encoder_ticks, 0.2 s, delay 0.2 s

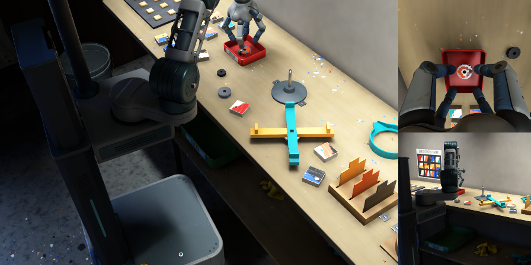R joints 48 -89 42 73 1 65 -103, 536 189 894, 1 0 -100, -80 60 -1, 61, tips 0 -40 158, 40 0 157, 0 40 158, -40 0 158. Torso joints 555. Base. Camera -104 -1188 1961, 21 67 -71, 92 -38 -9
2591,1041,2521,2873,2055,2793,881,61,0,-40,158,40,0,157,0,40,158,-40,0,158,555,0,0,2048

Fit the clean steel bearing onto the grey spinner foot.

2708,936,2437,3013,2056,2738,948,61,0,-40,158,40,0,157,0,40,158,-40,0,158,555,0,0,2048
